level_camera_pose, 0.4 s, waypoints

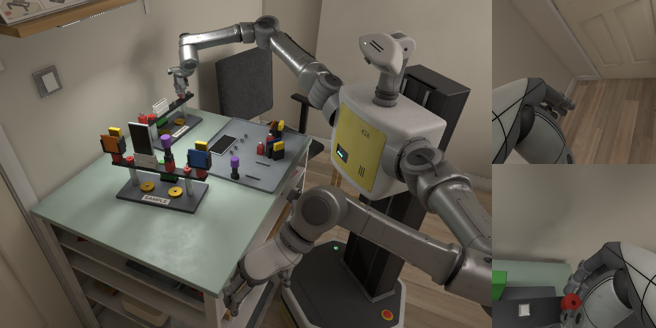R -294 732 1478, -1 100 -1, -45 1 89, 19, tips 16 33 133, 26 68 135, 6 70 135, -10 44 63. L 26 639 415, 0 100 0, 93 0 38, 104, tips 9 10 133, 25 -112 135, 6 -113 135, -11 -113 131. Base. Camera 872, 0 61 79, 100 0 0
R427683619499600499455501589019t500500500i500500500m500500500r500500500 L507660354500600500593500538104t500500500i500500500m500500500r500500500 B500500500

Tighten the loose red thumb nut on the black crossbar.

R427683620500600500482500598021t500500499i500501499m500501499r500500502
